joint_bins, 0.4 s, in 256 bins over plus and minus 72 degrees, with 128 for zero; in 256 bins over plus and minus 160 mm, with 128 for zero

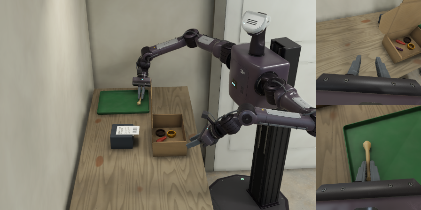R joints 94 75 -118 63 -52 50 -153, 504 -491 23, 29 58 -76, 89 -45 -1, 8. L joints 69 94 -61 121 -46 15 -95, 505 282 215, 57 -51 -64, -67 -74 0, 36. Torso joints 653. Base. Camera 1086 1585 1241, -27 -82 -51, -95 32 -1

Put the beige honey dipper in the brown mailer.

147 149 138 159 108 106 137 3 128 128 128 128 128 128 128 83 128 128 128 128
